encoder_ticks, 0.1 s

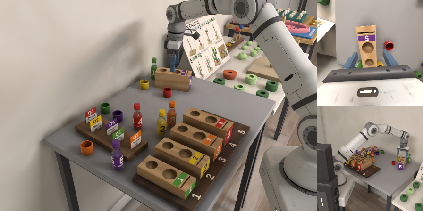R joints 53 46 66 0 68 -42, 467 -534 896, 0 0 -100, 18 98 0, 76. Torso joints 399. Base. Camera 471 610 1417, 5 -84 -54, -100 -6 1
2648,2568,2800,2047,2822,1569,76,399,0,0,2048

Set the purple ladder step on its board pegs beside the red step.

2649,2585,2783,2047,2820,1567,76,399,0,0,2048
